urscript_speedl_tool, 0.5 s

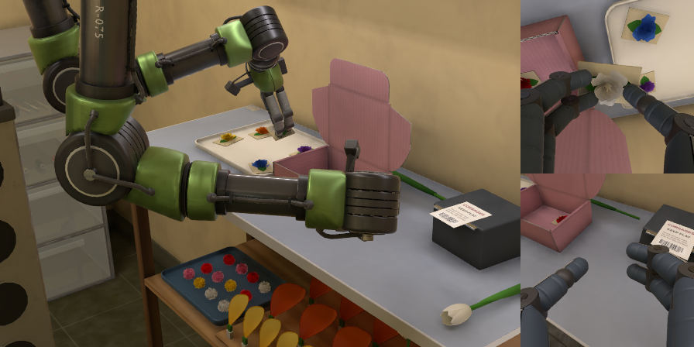R 148 523 1092, 42 40 82, 91 -10 -41, 37, tips 0 -27 145, 12 26 147, -12 26 147. L 15 527 1471, 20 97 16, -31 -10 95, 26, tips 0 24 145, 12 -23 146, -12 -16 146. Base. Camera 651, -2 40 92, 100 4 0

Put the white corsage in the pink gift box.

speedl(in_tool([0.000, 0.001, 0.000, 0.00, 0.00, 0.00]), a=5) # right
rq_move(180) # right
set_thumb([0.000, 0.000, 0.000]) # right
set_index([0.000, 0.000, 0.000]) # right
set_middle([0.000, 0.000, 0.000]) # right
speedl(in_tool([-0.014, -0.184, -0.008, -0.15, -0.19, -0.49]), a=5) # left
rq_move(232) # left
set_thumb([0.000, 0.000, 0.000]) # left
set_index([0.000, 0.000, 0.000]) # left
set_middle([0.000, 0.000, 0.000]) # left
set_base([0.000, 0.000, 0.000])
